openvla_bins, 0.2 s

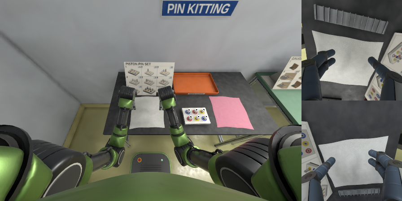R 83 22 787, 0 54 84, -1 84 -54, 80, tips 0 -49 146, 12 48 147, -12 48 147. L -137 20 788, 0 54 84, -9 -84 54, 79, tips 0 49 146, 12 -48 147, -12 -48 147. Base. Head 0 57. Camera 1655, 0 -54 -84

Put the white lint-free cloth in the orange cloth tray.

125 144 145 128 126 125 162 128 128 128 128 128 128 128 128 128 128 146 144 128 129 130 161 128 128 128 128 128 128 128 128 128 128 128 128 128 128
